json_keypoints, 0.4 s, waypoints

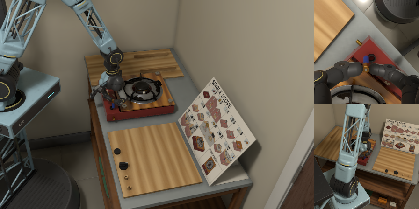R 404 316 118, 1 2 -100, -98 18 -1, 10, tips 0 -19 158, 30 106 171, 0 14 160, -30 105 171. Base. Camera 999 -851 1247, -23 72 -65, 93 37 8
{"arm": {"points": [402.8, 313.9, 238.4, 418.8, 313.1, 118.5, 389.1, 318.5, 118.3], "thumb": [0.0, -19.2, 157.8], "index": [30.3, 105.7, 170.5], "middle": [0.0, 14.3, 160.0], "ring": [-30.3, 104.7, 170.9]}, "base": [0.0, 0.0, 0.000]}

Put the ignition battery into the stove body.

{"arm": {"points": [390.7, 325.4, 239.9, 400.7, 325.3, 119.9, 381.0, 328.7, 119.9], "thumb": [0.0, -17.0, 157.0], "index": [30.3, 105.4, 170.7], "middle": [0.0, 10.7, 158.4]}, "base": [0.0, 0.1, 0.000]}
